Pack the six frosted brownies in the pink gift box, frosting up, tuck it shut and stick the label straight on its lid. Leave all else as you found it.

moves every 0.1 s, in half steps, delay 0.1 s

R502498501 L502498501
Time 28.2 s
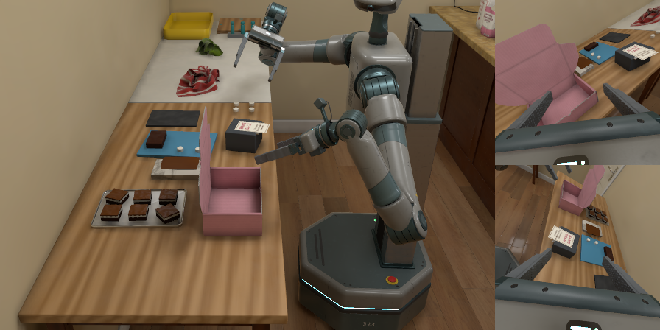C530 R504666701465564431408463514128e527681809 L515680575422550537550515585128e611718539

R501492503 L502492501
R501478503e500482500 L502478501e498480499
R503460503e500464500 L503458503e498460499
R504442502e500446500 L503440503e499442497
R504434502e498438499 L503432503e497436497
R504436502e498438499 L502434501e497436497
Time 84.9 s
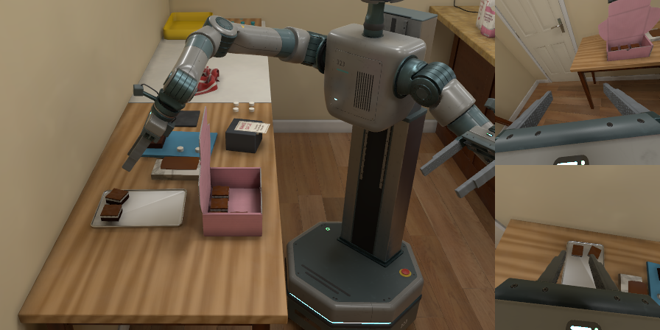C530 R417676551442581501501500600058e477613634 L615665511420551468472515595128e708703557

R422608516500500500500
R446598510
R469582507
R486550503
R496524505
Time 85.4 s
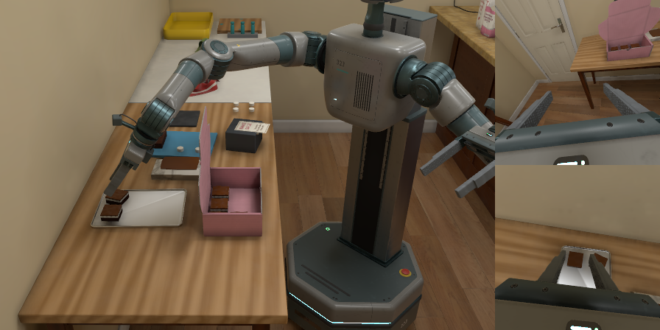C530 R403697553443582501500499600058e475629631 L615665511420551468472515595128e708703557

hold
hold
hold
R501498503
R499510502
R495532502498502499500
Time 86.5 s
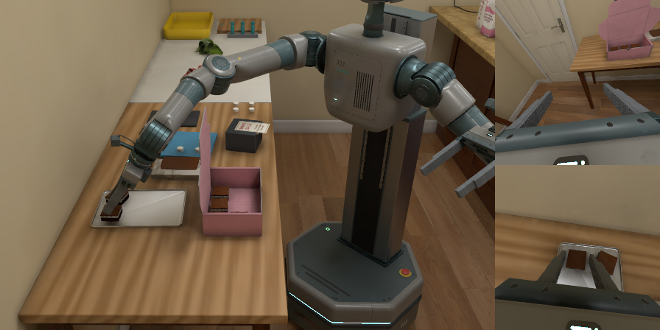C530 R400712553443582501502500600058e476639628 L615665511420551468472515595128e708703557

R498528504
hold
R500504504500500500497
hold
R501498503500500500497
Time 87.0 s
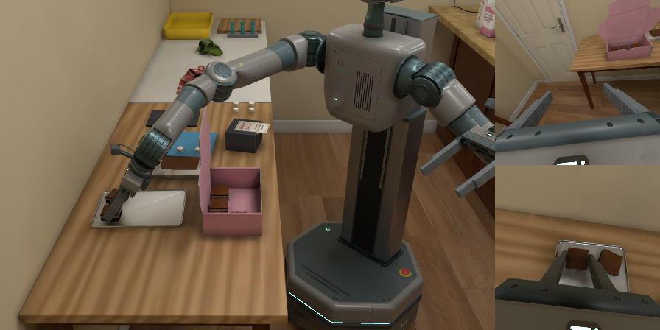C530 R400717553443582501502500600052e478644626 L615665511420551468472515595128e708703557

hold
R501498503500500500497
hold
hold
R502498505
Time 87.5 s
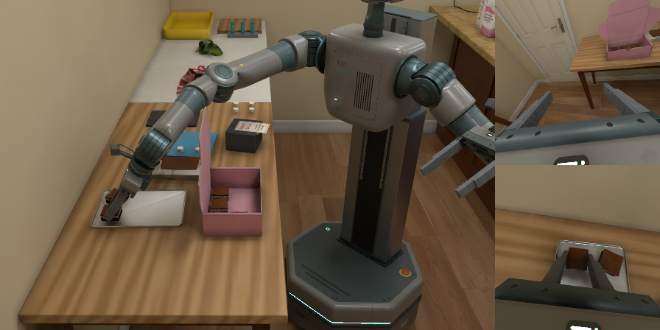C530 R400717553443582501502500600048e479645626 L615665511420551468472515595128e708703557

R502498505498500499497
R502498505498500499496
R500496504500500500508
hold
R503498503499500502508
R503498503
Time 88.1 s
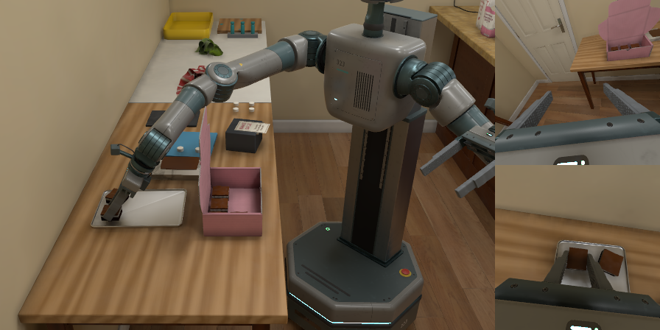C530 R400717553443582501502500600045e478645626 L615665511420551468472515595128e708703557

hold
R500498504
hold
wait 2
R502498505
hold
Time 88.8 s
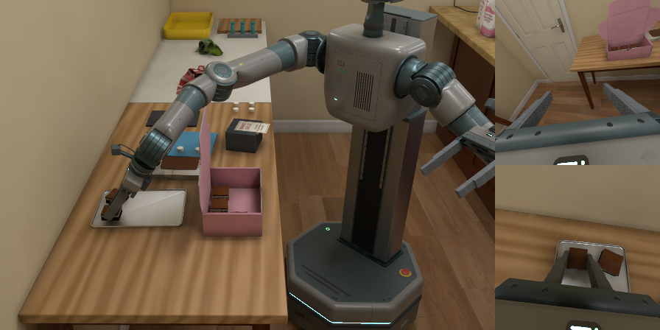C530 R400717553442582501502500600044e478644626 L615665511420551468472515595128e708703557

hold
hold
R500470504
R503440508
R513406516
R527388530501500498500
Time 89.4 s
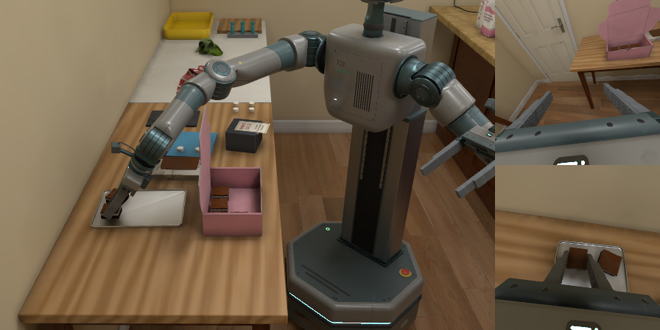C530 R400714553442582501502500600044e477642628 L615665511420551468472515595128e708703557

R544386550e458386571
R559392567e458380589
R573404581501498498500e459382600
R579412588
R583418592
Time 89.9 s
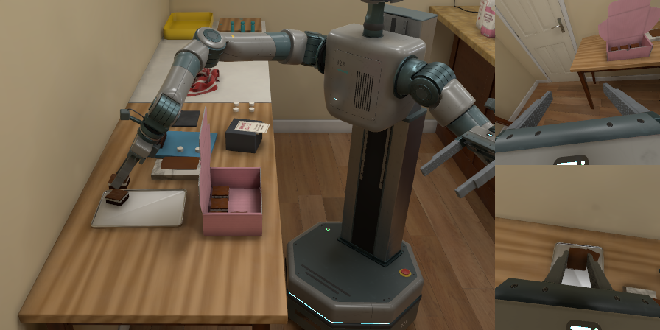C530 R408693562442581500501501600044e468619643 L615665511420550468472515595128e708703557

R585420593
R586422591501500498500
R588424592501498498500
R590428593e501430582
R592430592e507432578
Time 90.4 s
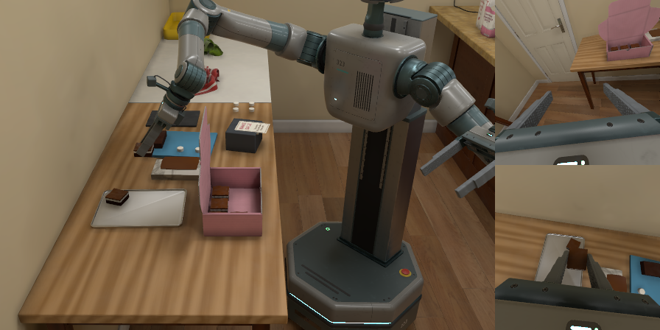C530 R425677579442581499500501600044e464601663 L615665511420550468472515595128e708703557

R596432589e512434572
R599432586e514440566
R604436579e518444557
R611440571e523446544
R621450558e528448522
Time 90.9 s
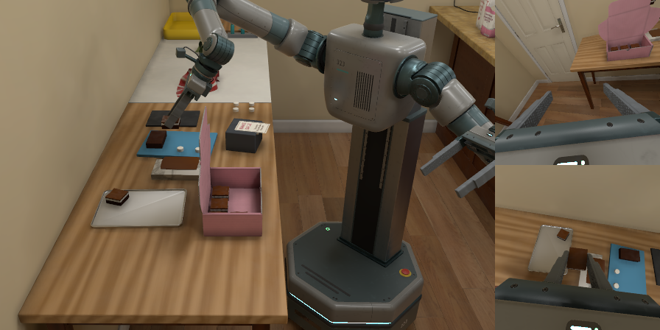C530 R444663596442582499499501600044e466588679 L615665511420550468472515595128e708703557

R628462541e533450498
R634482516e539456462
R634506490e544468429
R625534464503502499500e543484399
R612558446e541504378
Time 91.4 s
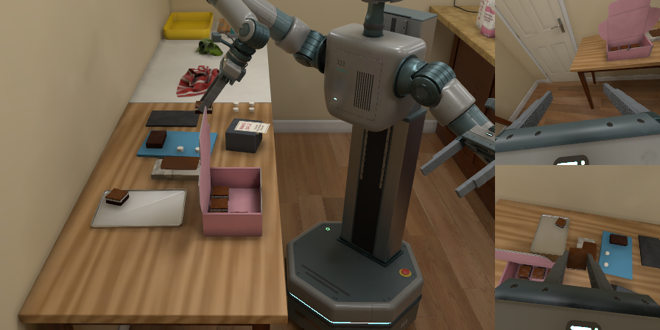C530 R468657603442581499500501600044e473578678 L615665511420550468472515595128e708703557

R591578436501502498500e535524372
R572594428e530540374
R556602426
R545608426
R539610430
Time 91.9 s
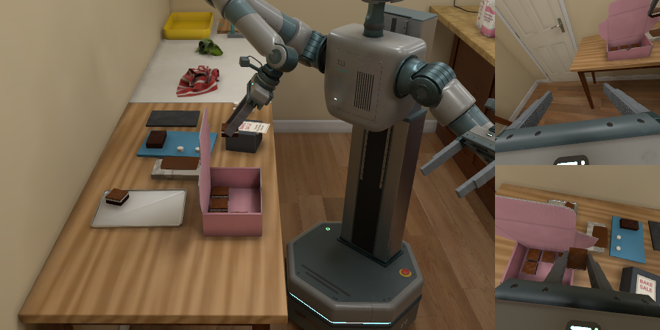C530 R487672590442582501501500600044e480582653 L615665511420551468472515595128e708703557

R533608440
R523594460
R513576479
R504548495
hold
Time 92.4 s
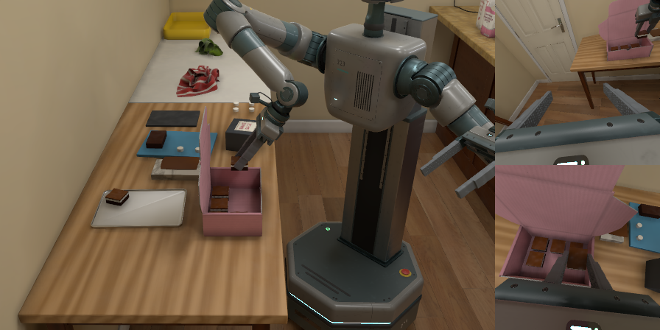C530 R493692579443582501501500600044e483596636 L615665511420551468472515595128e708703557

hold
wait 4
R499498502
hold
R500498500
hold
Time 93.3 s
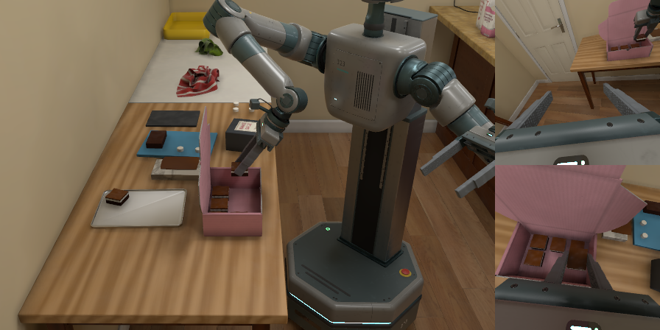C530 R492696578443582500501500600044e483598635 L615665511420550468472515595128e708703557

hold
hold
R498518504e504508491
R498540504
R499568502
R499582502
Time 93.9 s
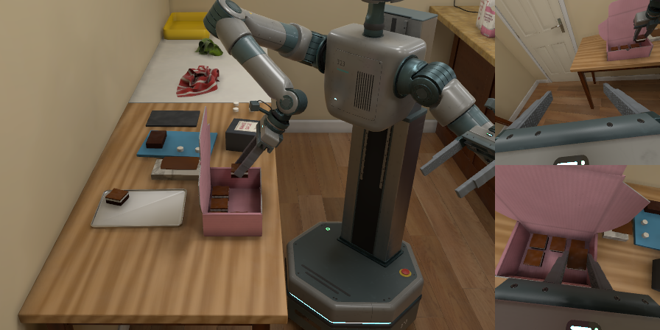C530 R492698578443582500501500600044e483599634 L615665511420550468472515595128e708703557

R499582502
R500574504
R501560503
R501546503
R501530503
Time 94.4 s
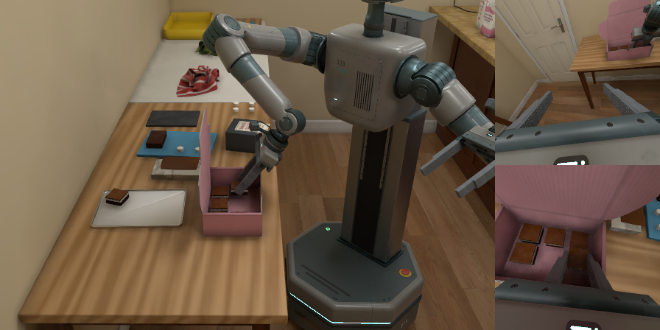C530 R492713578443582500501500600044e482610629 L615665511420551468472515595128e708703557

hold
hold
R501498503500500500512
hold
hold
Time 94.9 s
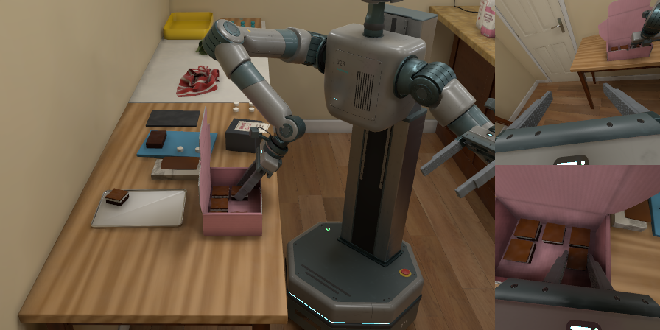C530 R492717578443582500501500600057e482613628 L615665511420550468472515595128e708703557

hold
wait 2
R501470503e507474505
R506438502
R509396504
R512370507
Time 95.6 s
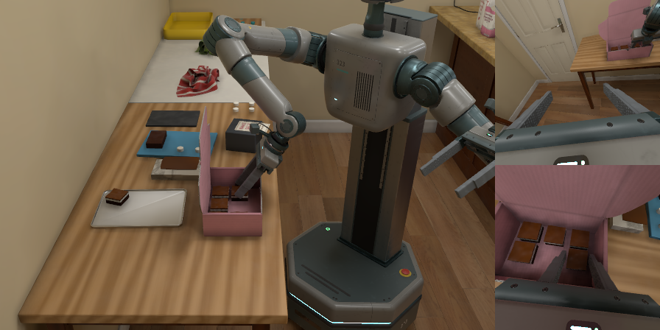C530 R493712578443582500501500600056e483610628 L615665511420551468472515595128e708703557

R503358519500498500500
R492356531e496406569
R475364550501496498500e485410591
R464372567499496497500
R451386584500496496500
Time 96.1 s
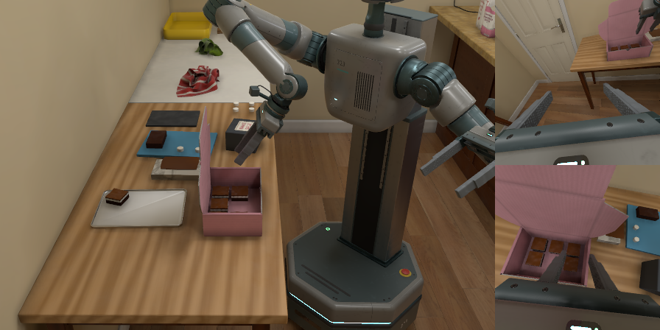C530 R492685583443582499499500600056e483592640 L615665511420550468472515595128e708703557

R442396591500496496500
R429406594
R417414592e460470641
R400426580501504498500e464484630
R384440563501510498500e468498610
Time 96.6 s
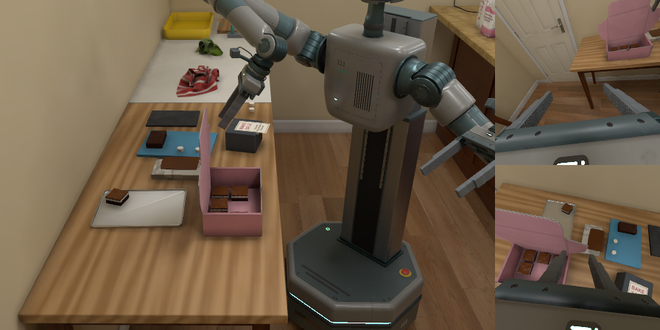C530 R479665600445584497496501600056e474581668 L615665511420550468472515595128e708703556

R367464535500516500500
R359486507501522503503
R357510481500524504500
R362528463500524504500
R370542449500522504500e484548438
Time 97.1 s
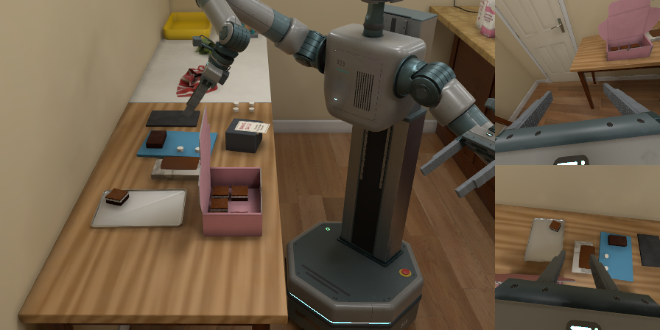C530 R452660604446584504509500600059e468584682 L615665511420550468472515595128e708703557

R375552441500520504500e490552425
R382560435500518504500
R387566428500516504500
R393572424498514504500
R395574423498514504500
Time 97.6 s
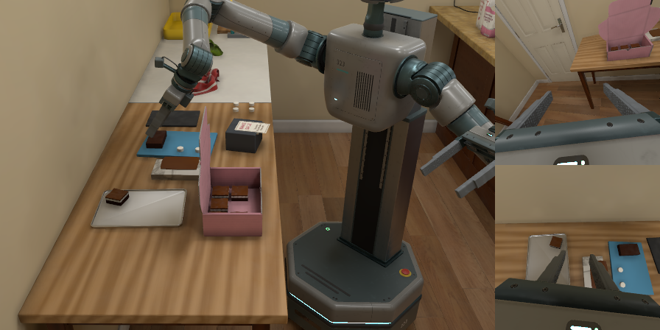C530 R428671591446583513522499597059e466595668 L615665511420551468472515595128e708703557

R400578423498512504500
R403582426498512504500
R411590432498510504500
R421594444498510504500
R444592462
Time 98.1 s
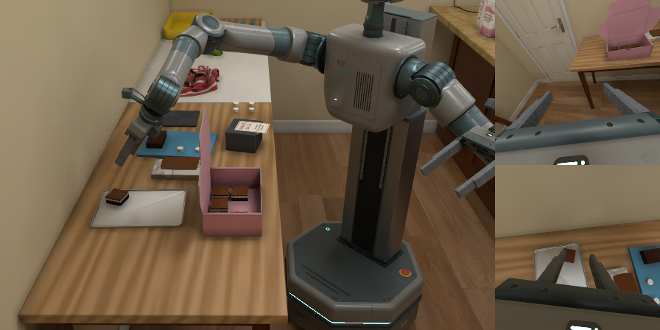C530 R408687577447583518531499595059e467613647 L615665511420551468472515595128e708703557

R466580482
R487554495
hold
hold
hold
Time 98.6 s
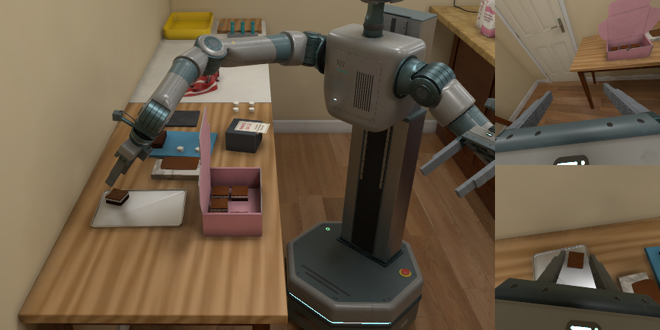C530 R402700573446582519533500594059e470627638 L615665511420551468472515595128e708703557

hold
R499500502
hold
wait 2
R498520506
R493544506499498502500
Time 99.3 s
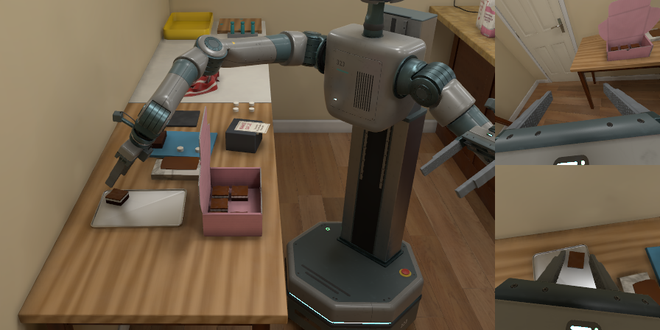C530 R402700573446582519533500594059e470627638 L615665511420550468472515595128e708703557

R488566508
R486574507499498502497
R491568507
R494556504500500500497
R498536504
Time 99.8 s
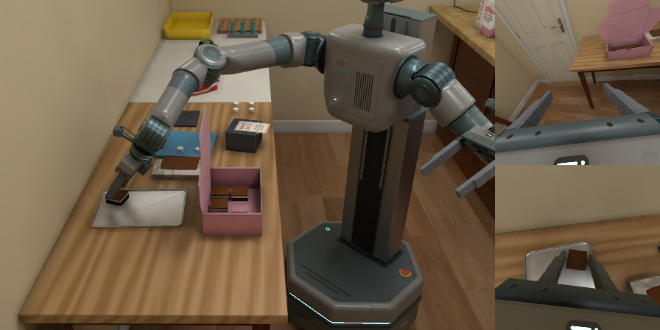C530 R400713574445582518532500595054e469634637 L615665511420551468472515595128e708703557

R498520504500500500497
R501508503
R501502503500500500497
hold
hold
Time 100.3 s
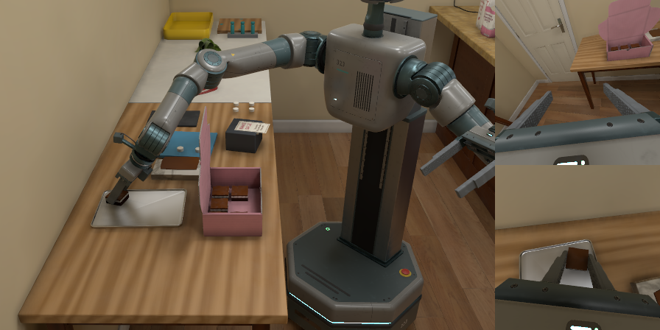C530 R399717574446582519532500595049e470638636 L615665511420550468472515595128e708703557

R501498503500500500497
hold
R501482503
R500456504
R505420509498498499497e494442515
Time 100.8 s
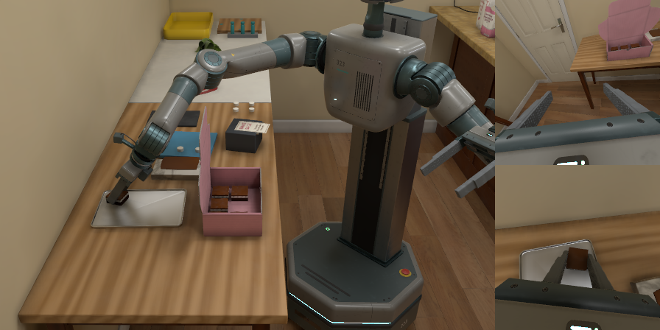C530 R399716574446582519532500595047e470638636 L615665511420551468472515595128e708703557

R516392519498498499496
R533376535500498500508
R551376551500496500500
R564384565500496500508
R574392573501494498500
